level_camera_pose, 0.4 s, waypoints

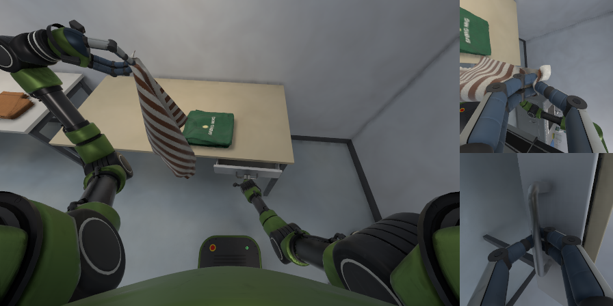R 114 1002 442, 9 57 81, 6 -82 57, 0, tips 0 -2 142, 12 1 144, -12 2 144. L -277 243 450, 83 47 29, 53 -82 -20, 0, tips 0 5 142, 12 -7 144, -12 -6 144. Base. Head 0 57. Camera 1714, 0 84 54, 100 0 0
R528751360509557581506418557000t500500500i500500500m500500500 L431561362583547529553418480000t500500500i500500500m500500500 B500500500 E500500

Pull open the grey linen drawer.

R524750325509557582506418557000t500522486i500484490m500484490 Lt500479487i500517491m500517491 E499500
